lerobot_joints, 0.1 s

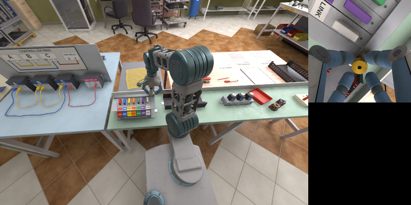R joints -3 -17 3 118 0 58 31, 521 115 165, 0 0 -100, 98 -19 0, 34, tips 0 -26 157, 27 0 157, 0 27 158, -27 0 157. Torso joints 575. Base. Camera 13 156 738, 59 -6 -81, -10 -99 0
{"j1.pos": -2.7, "j2.pos": -17.4, "j3.pos": 3.3, "j4.pos": 118.4, "j5.pos": 0.2, "j6.pos": 58.2, "j7.pos": 31.1, "grip.pos": 21, "thumb_x.pos": 0.0, "thumb_y.pos": -26.4, "thumb_z.pos": 157.0, "index_x.pos": 26.5, "index_y.pos": 0.0, "index_z.pos": 157.2, "middle_x.pos": 0.0, "middle_y.pos": 27.0, "middle_z.pos": 157.7, "ring_x.pos": -26.5, "ring_y.pos": 0.0, "ring_z.pos": 157.5, "t1.pos": 575.1, "forward.pos": 0.0, "left.pos": 0.0, "turn_left.pos": 0.0}

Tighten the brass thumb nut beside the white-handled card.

{"j1.pos": 1.2, "j2.pos": -23.0, "j3.pos": 4.1, "j4.pos": 117.5, "j5.pos": 0.1, "j6.pos": 58.3, "j7.pos": 5.5, "grip.pos": 22, "thumb_x.pos": 0.0, "thumb_y.pos": -27.2, "thumb_z.pos": 157.1, "index_x.pos": 26.6, "index_y.pos": 0.0, "index_z.pos": 157.2, "middle_x.pos": 0.0, "middle_y.pos": 27.1, "middle_z.pos": 157.8, "ring_x.pos": -26.9, "ring_y.pos": 0.0, "ring_z.pos": 157.6, "t1.pos": 575.1, "forward.pos": 0.0, "left.pos": 0.0, "turn_left.pos": 0.0}
